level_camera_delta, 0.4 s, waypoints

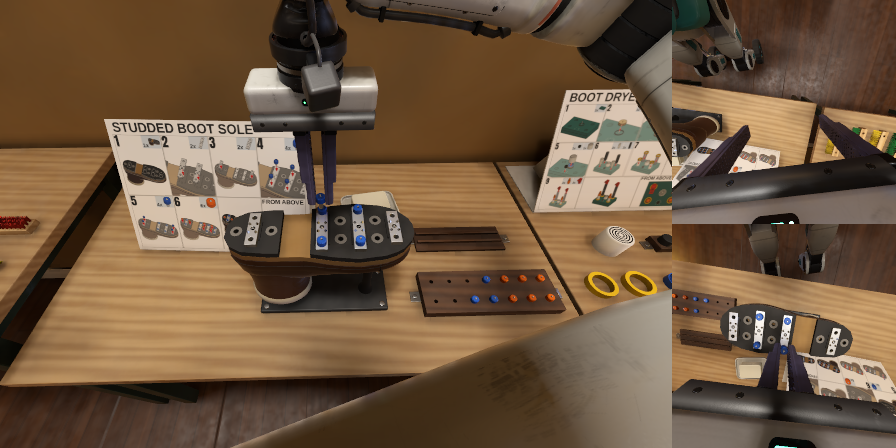R -23 293 285, 1 100 0, -100 1 -2, 13. L -453 217 88, 0 100 0, -95 0 -31, 128. Base. Head -18 52. Camera 1305, 0 79 62, 100 0 0

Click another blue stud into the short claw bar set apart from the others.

R409503501501500501487 L500500500500500500500 B500500500 E500500
